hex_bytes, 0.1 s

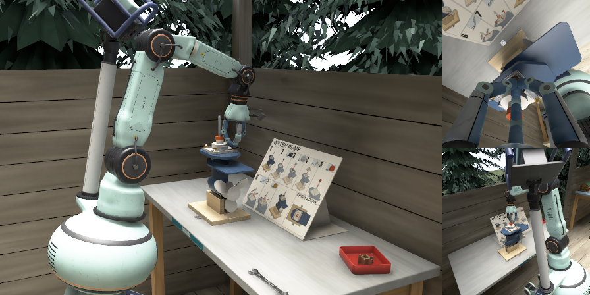R 46 313 1642, -11 99 4, -71 -5 -70, 0, tips 0 -6 144, 6 6 144, -8 4 145. Base. Camera 1313, 0 20 98, 100 0 0

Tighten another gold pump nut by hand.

7FC8027E77F37F17A5FFF8007C781482D8148207CF81E821800800800
